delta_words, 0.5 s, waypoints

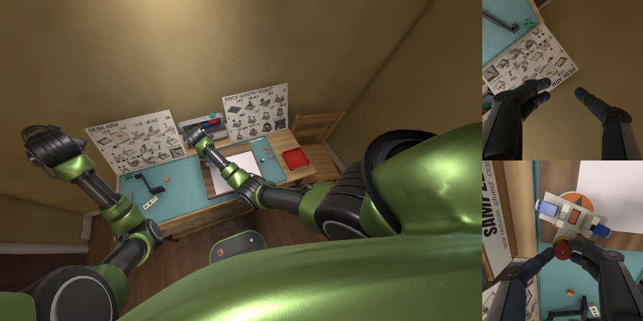R -227 774 491, 0 100 0, 48 0 -88, 20, tips 0 -20 145, 12 17 146, -12 18 146. L -616 468 353, -40 75 52, -83 -54 13, 36, tips 0 27 145, 12 -26 146, -12 -26 146. Base. Camera 890, 0 87 50, 100 0 0

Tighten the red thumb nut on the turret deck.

R right 1 down 1 near 1 tipnear 1 cw 64 close 19t500513495i500492498m500491498 L right 0 open 1t500499500i500500500m500500500 B500500500
